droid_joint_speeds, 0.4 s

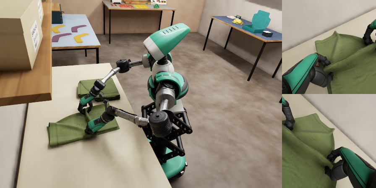R joints 80 12 -82 84 -138 65 -129, 559 113 817, 0 2 -100, 90 44 1, 13, tips 16 38 121, 23 65 124, 6 66 123, -9 40 61, -21 40 54. L joints 115 84 -127 129 37 -51 94, 479 291 817, 12 -22 -97, -92 -39 -2, 13, tips 17 -38 121, 23 -64 124, 6 -66 123, -9 -40 61, -21 -40 55. Torso joints 197. Base. Camera 276 1220 1748, -6 -83 -56, -100 1 9

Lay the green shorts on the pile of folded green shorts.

[0.00, 0.00, 0.00, -0.01, 0.00, 0.00, 0.00, 0.32, -0.003, -0.071, 0.006, 0.003, 0.055, 0.004, 0.000, 0.051, 0.006, 0.000, 0.000, 0.007, 0.000, 0.000, 0.010, 0.00, 0.00, 0.00, -0.01, 0.00, 0.00, 0.00, 0.33, -0.003, 0.071, 0.006, 0.001, -0.049, 0.003, 0.000, -0.055, 0.005, 0.000, 0.001, 0.006, -0.001, 0.000, 0.008, 0.000, 0.000, 0.000, 0.000]
